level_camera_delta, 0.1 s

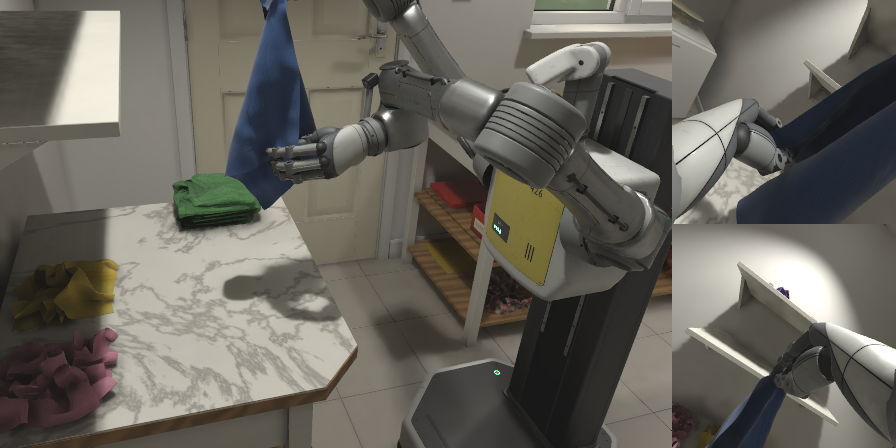R -79 126 926, -67 71 -23, -67 -71 -23, 0, tips 18 45 133, 25 60 136, 6 62 136, -11 55 132. L -79 371 890, -96 25 13, 14 0 99, 0, tips 18 -46 132, 26 -58 135, 6 -57 134, -11 -53 132. Base. Camera 1457, 2 49 87, 100 -5 0

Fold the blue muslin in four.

R499500502500500500500t501516494i498489496m500493497r500500500 L501499499500502498500t501488495i497510496m500504498r500500500
